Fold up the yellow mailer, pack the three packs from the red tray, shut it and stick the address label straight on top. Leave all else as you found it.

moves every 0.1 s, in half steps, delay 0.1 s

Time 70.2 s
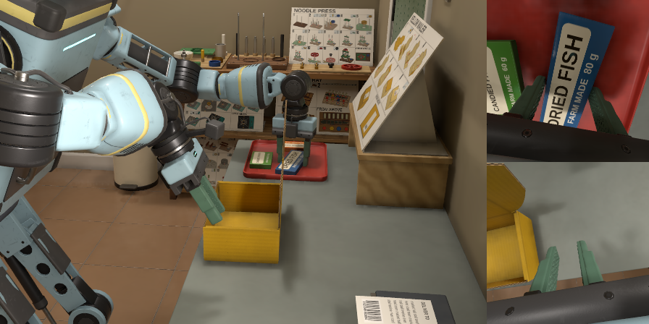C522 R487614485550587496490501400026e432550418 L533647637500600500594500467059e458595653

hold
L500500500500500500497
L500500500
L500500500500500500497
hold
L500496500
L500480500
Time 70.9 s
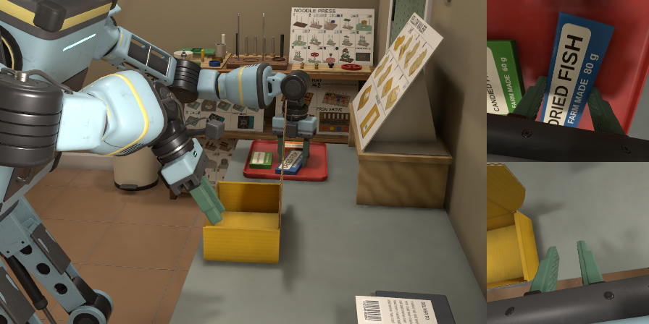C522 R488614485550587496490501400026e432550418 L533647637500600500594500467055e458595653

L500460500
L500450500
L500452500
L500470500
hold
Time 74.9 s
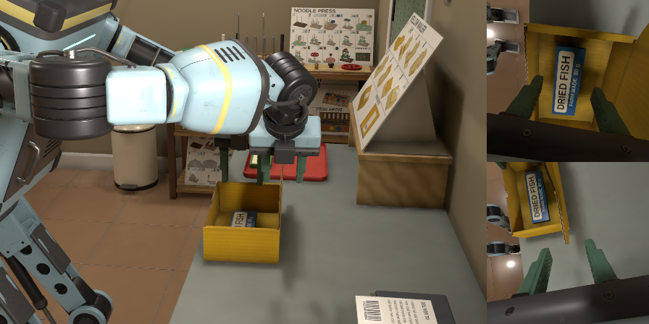C522 R515598491504588548600500493045e446546429 L499623551500600500597500476065e474589619

L501498592500538502540e495464596
L503496592500538502540e483476588
L503498592500538502527e475484584
L503496592500538500500e471484582
R500500500 L503498590500536500500e469482578
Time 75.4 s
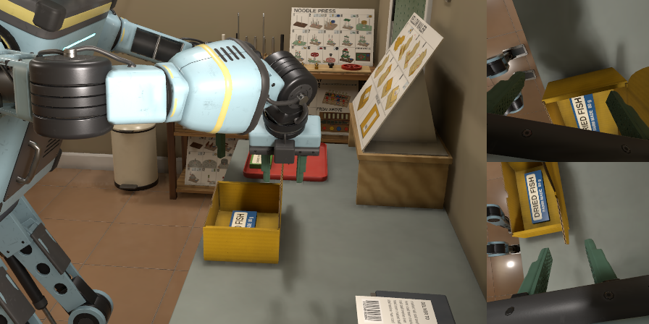C522 R515598491504588548600500493045e446545429 L500622576500600500582500443110e472580645

L503496592500536502500
L503496592500536502500
L503498592500538500500
L503498592500538500500
L507498590500536500500
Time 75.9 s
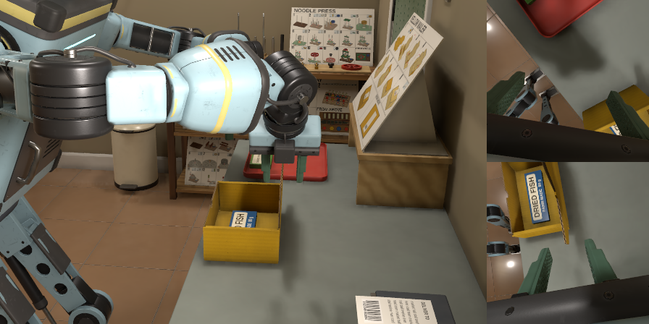C522 R515598491504588548600500493045e446546429 L500621602500600500557500418110e461575665

L517500588500536500500
L527504588500538500500
L533508586502538500500
L535510584502538500500e476478524
L537512584500538500500
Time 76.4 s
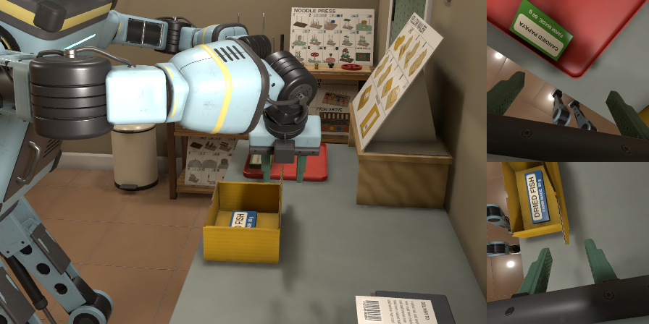C522 R515598491504588548600500493045e446546429 L506622626500600500525500403110e450570678

L535518578500538500500
L523546554500538500500
L512568528500534500500
L504550510500520498500
hold
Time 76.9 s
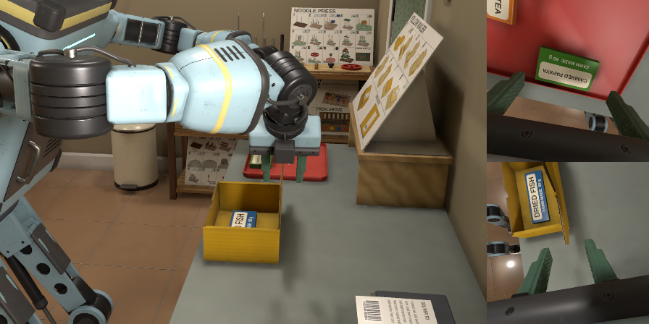C522 R515598491504588547600500493045e446545429 L512634641499600499491499400110e446570680

hold
L500498500502500500500
L500500500
hold
hold
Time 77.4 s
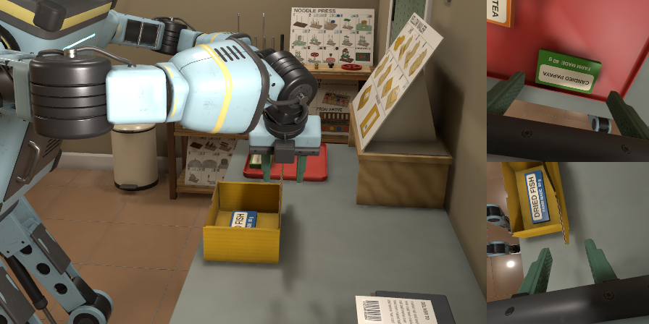C522 R515598491504588548600500493045e446545429 L512634641500600500490500400110e446570680

hold
hold
L500500498
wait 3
L500534502
L500566502
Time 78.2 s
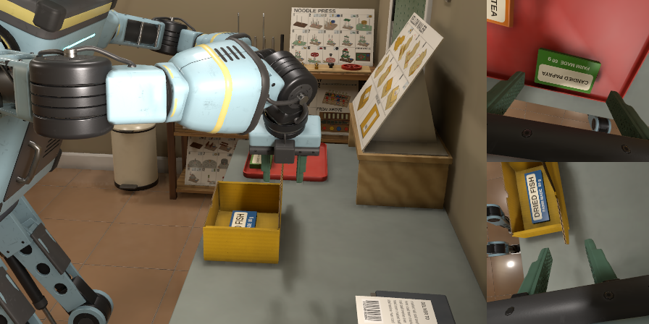C522 R515598491504588548600500493045e446545429 L512634641500600500490500400110e446570680

L500566500
L500546500
L500526500
hold
hold
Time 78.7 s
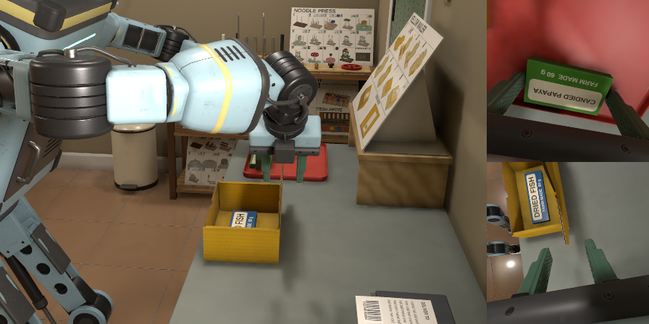C522 R515598491504588548600500493045e446545429 L512647641500600500490500400110e447575678

L500498500498500500497
hold
L500500502500500500497
hold
L500500500500500500497
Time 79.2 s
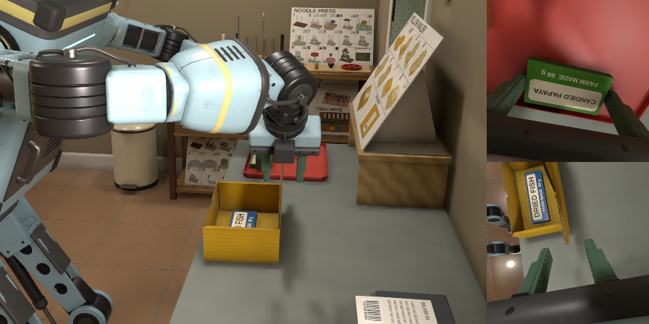C522 R515598491504588548600500493045e446545429 L512647641500600500490500400104e447575678

hold
L500500500500500500497
hold
L500500500500500500497
hold
L500498500
L500480500
L500458500
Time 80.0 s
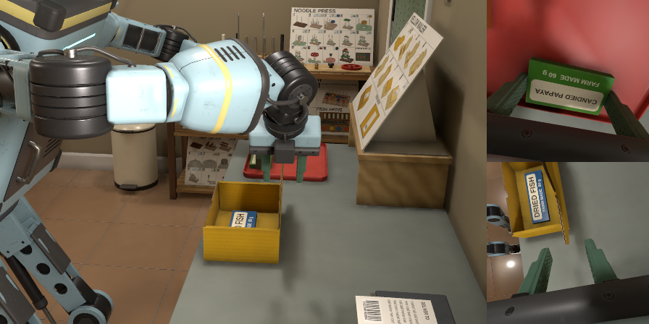C522 R515598491504588548600500493045e446545429 L512647641500600500490500400099e447575678

L500448500500500500497
L500454500e500478508
L502472500
L500490500
hold
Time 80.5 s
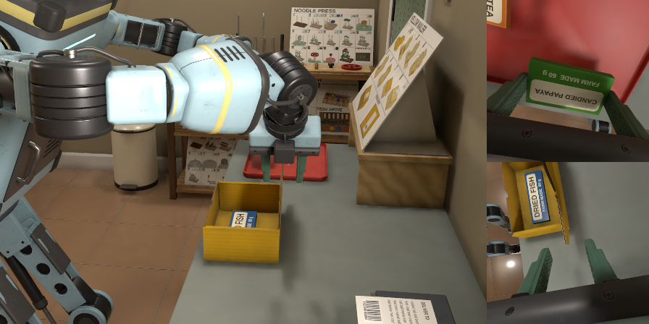C522 R515598491504588548600500493045e446546429 L512636641500600500490500400099e446570680

hold
L492492456
L485482412
L483476394
L483478396
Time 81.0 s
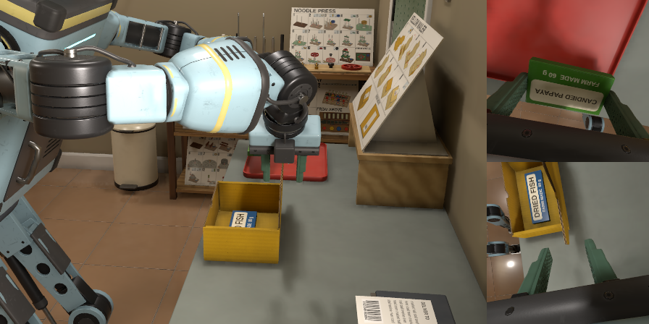C522 R515598491504588548600500493045e446545429 L510634629500600500490500400099e449572677

L481478394e544510458
L481478396
L481478396
L481480398
L483478398
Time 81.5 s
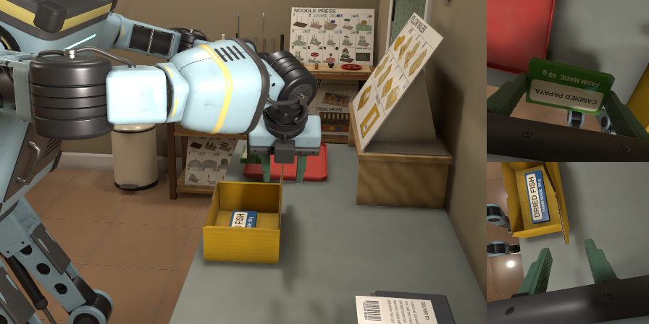C522 R515598491504588547600500493045e446546429 L505628600500600500491500400099e461576665

L483480396
L483484396500498500500e543506422
L485490394e539502416
L489494394
L489498394
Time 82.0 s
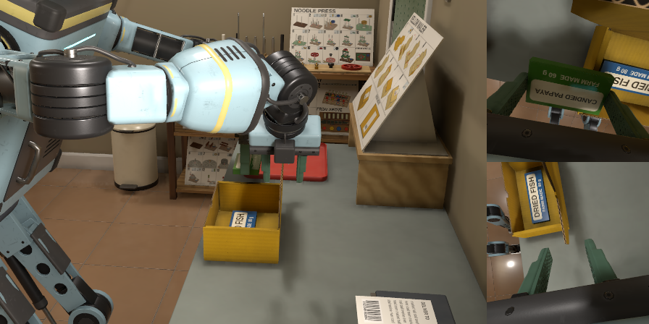C522 R515598491504588547600500493045e446545429 L502624571500600500492500400099e473578645

L489500396
L489500394
L491512398
L491530412e503508418
L493562444e493520450
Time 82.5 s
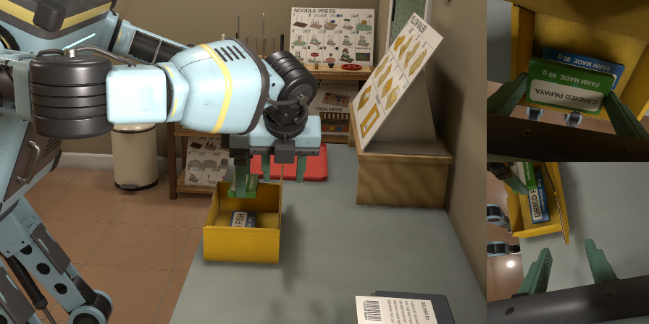C522 R515598491504588548600500493045e446545429 L499626542499600500492500400099e478580618

L498582478e486532480
L500578496
L500556502500500500511
L500528502
L498510500
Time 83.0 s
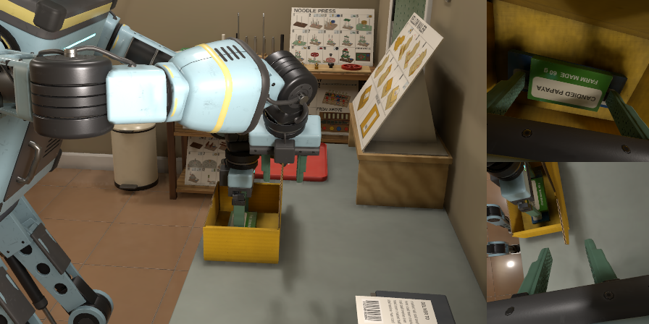C522 R515598491504588547600500493045e446545429 L499643537499600501492501400110e476587610

L500502500498500498500
L500494502
L502456510500500500500
L504416520
L504410538
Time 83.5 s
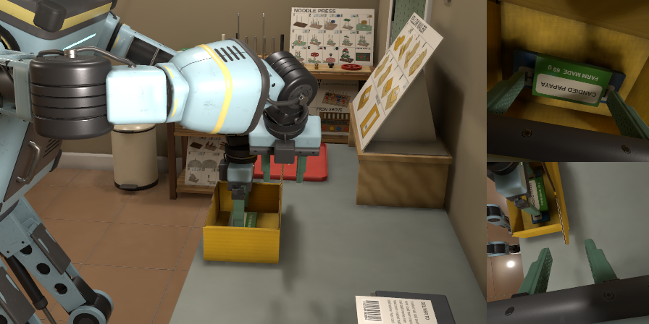C522 R515598491504588548600500493045e446545429 L499634539500600500492500400110e477584613

L505424558500498500500e515464554
L507458580500484502500
L511486598500470502500
L511502606502464502500
L511504606502464500497
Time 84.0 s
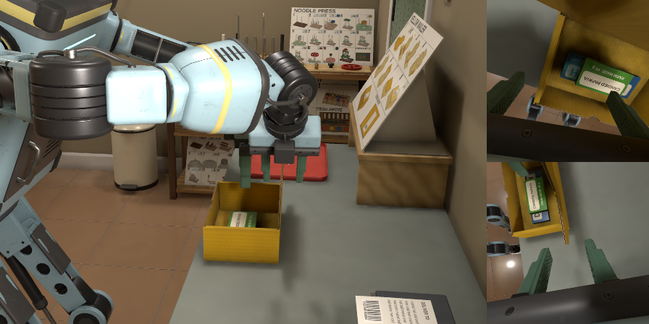C522 R515598491504588548600500493045e446546429 L501624559500600499507499400110e477580629

L515504604500464500500
L521506604500464500497e467492584
L529508602502464502500e469486574
L535510600502464502497
L539512598500464500500
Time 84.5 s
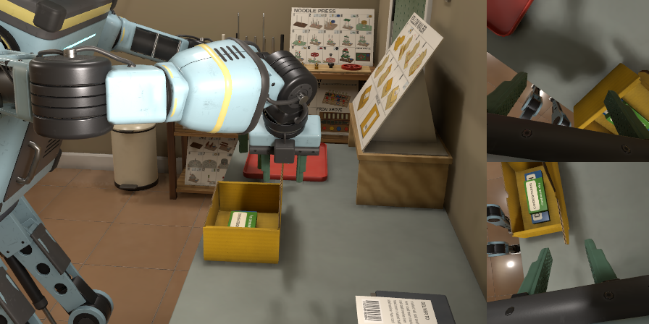C522 R515598491504588548600500493045e446545429 L506625588500600500540500409101e468579652

L541510598500464500497
L539510598500464500500
L539510598502464500497
L541510600502464500500
L541512598500464500500e480484530
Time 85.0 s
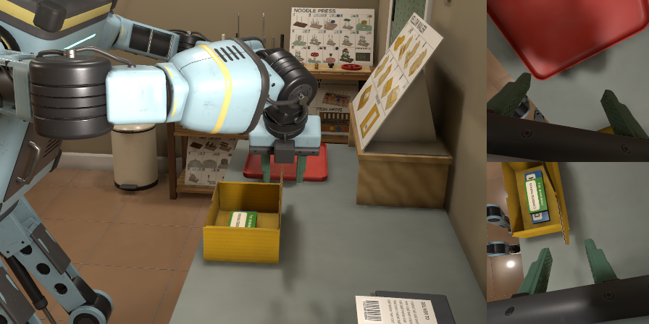C522 R515598491504588548600500493045e446545429 L517628615499600500569500428095e460577665

L541510598500464498500
L541508598502464498500
L539510598502464500500
L539512596500464500497
L539510598500464500497
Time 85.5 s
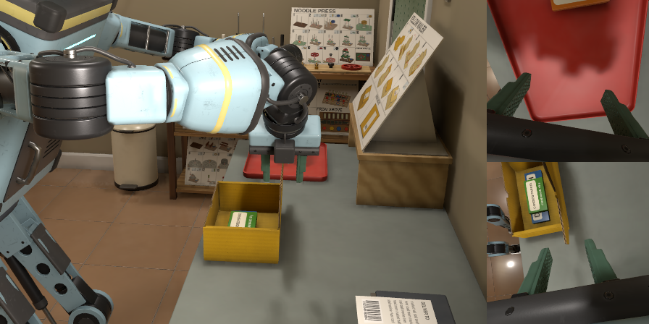C522 R515598491504588548600500493045e446546429 L527631642499600500590501456095e456574671

L541510600502464498500
L541510598502464498500
L539508590502468500500
L525504556502480500500
L508502516
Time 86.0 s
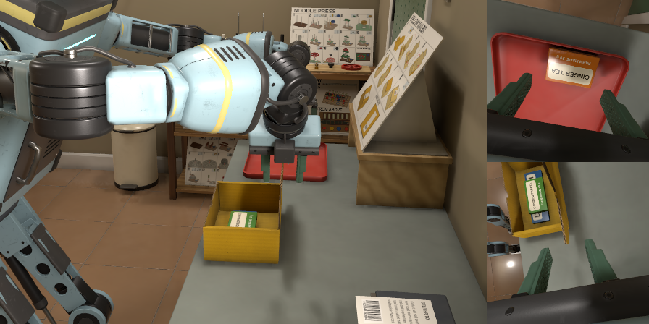C522 R515598491504588547600500493045e446546429 L537634668499600500599501487092e460574667

L502498500
hold
L502506500500500498500
L500534498e504506496
L500560498
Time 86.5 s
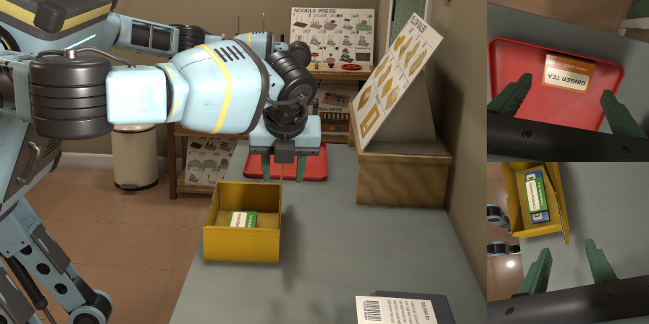C522 R515598491504588548600500493045e446546429 L537635669500600500599500488092e460573666

L500560498500498500500
L500548500
L500524500
L500508500
L500500500
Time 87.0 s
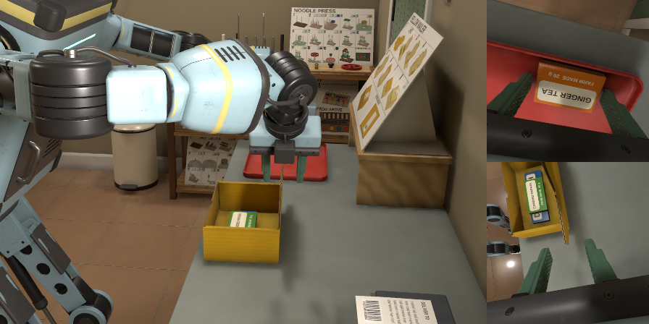C522 R515598491504588548600500493045e446545429 L537647669500600500599500489092e462578663

L500500500500500500497
hold
L500500500500500500497
hold
L500500500500500500497
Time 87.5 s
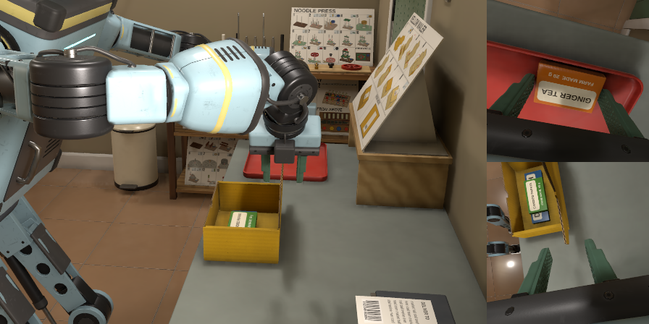C522 R515598491504588548600500493045e446545429 L537647669500600500599500489086e462578663

L500500500
L500500500500500500497
hold
L500500500500502500497
hold
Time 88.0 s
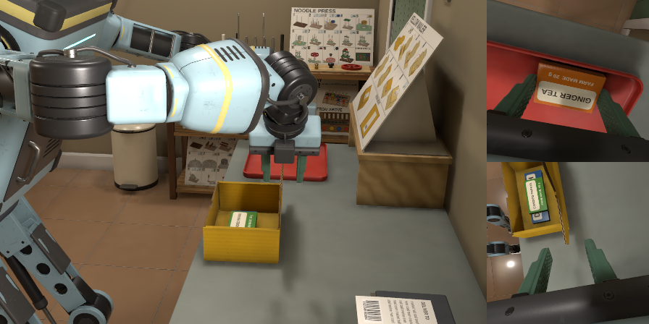C522 R515598491504588548600500493045e446545429 L537647669500600500599500489079e462578663

L500496500500500500497
L500478500
L500458500500500500497
L500450500
L500454500
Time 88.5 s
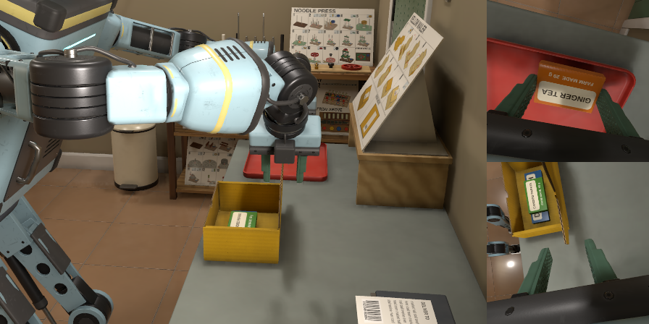C522 R515598491504588548600500493045e446545429 L537641669500600500599500488079e461576664

L500472500
L500490500500500500497
hold
hold
L484496458500514500500
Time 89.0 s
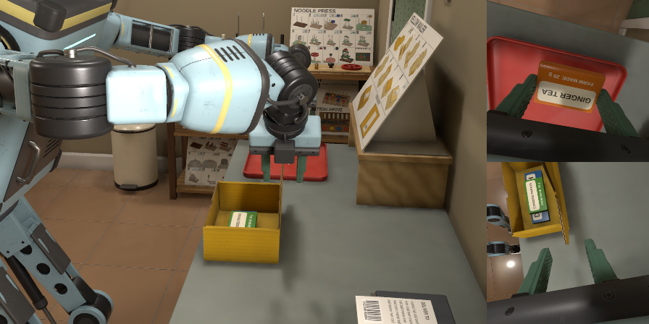C522 R515598491504588548600500493045e446545429 L537636669500600500599500488079e460574666

L467490418500528500500
L459486404500532500500e478498524
L459486404498534502500
L459488404498534502500
L461488404498534502500
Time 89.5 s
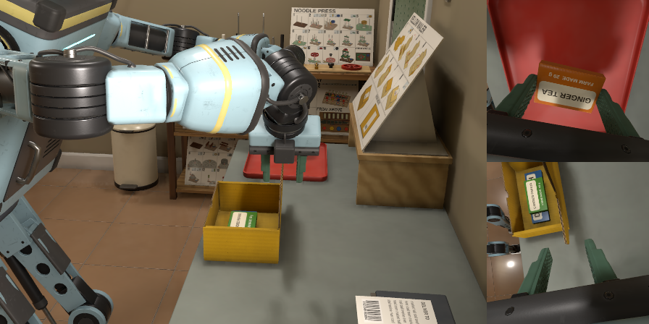C522 R515598491504588548600500493045e446545429 L529633647500600500593500462079e456574671

L461486404500534500500
L461486404500534500500
L459488404500532502500
L461488406498532502500e520504478
L461486406498534500500e522502474
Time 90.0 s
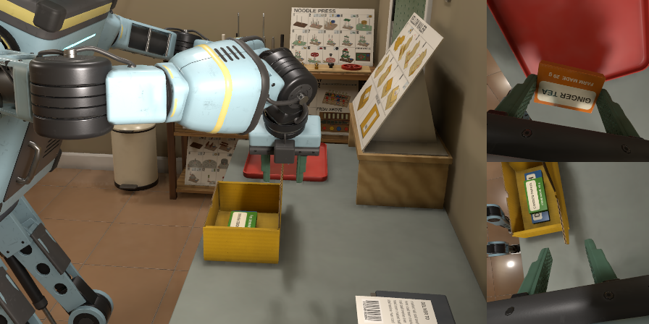C522 R515598491504588548600500493045e446545429 L518629620500600500576500435079e457577668

L461484404500534500500e526506468
L461486404500534500500
L463488406500532502500
L463486406498532502500
L463486404498534500500
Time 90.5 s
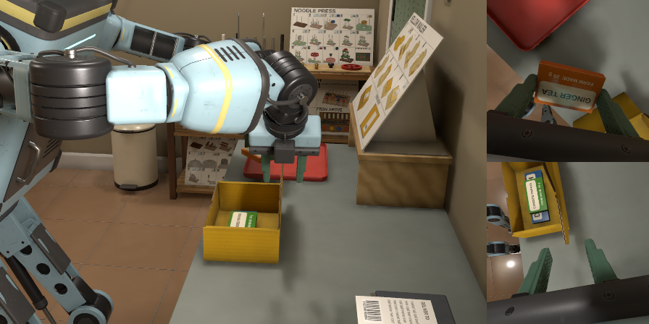C522 R515598491504588547600500493045e446546429 L508625594500600500552500415079e465579658

L467488404500534500500
L475492402500532500500e533502428
L483496400500532500500e533498422
L487498398498534500500e529498416
L489500398498534500500e525500412
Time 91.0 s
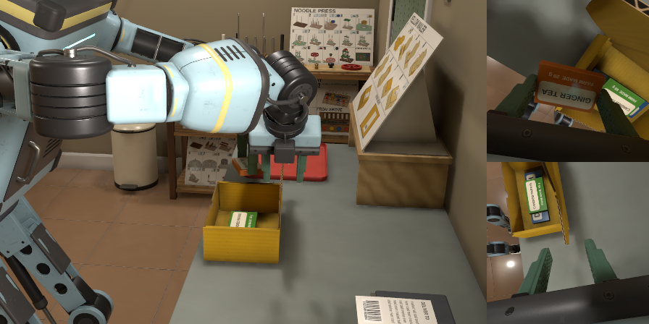C522 R515598491504588547600500493045e446545429 L502623566500600500522500402079e474580640

L491500398500532500500e521496410
L491506400500532500500
R500504502 L491516406498530500500
R500532516498504500500 L493546436498520500500
R498558532498508500500 L496572468
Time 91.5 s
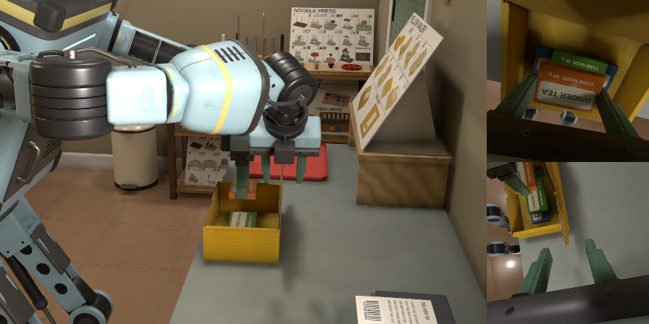C522 R515599491504588547600500492045e446546429 L499626539499600500492500400079e479580615

R498558532500508500500 L498570490
R498540524 L500552498
R500520512500504498500e504502504 L500528500
R500506502500502498500e500494500
hold
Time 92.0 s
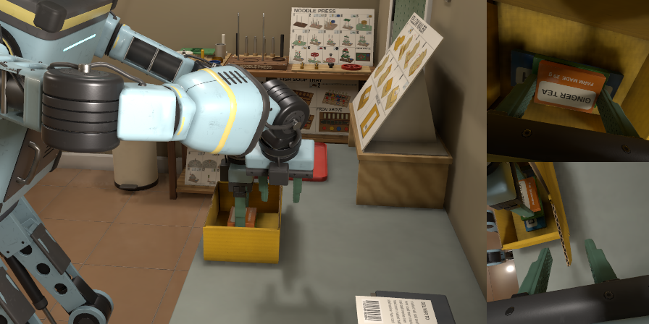C522 R515610498507588547599499487045e448550431 L499640537499600500491500400079e476586611

R500500500500500500460 L500500502500500500510
R500502500500500500460
R500500500500500500460
R500500500500500500471
hold
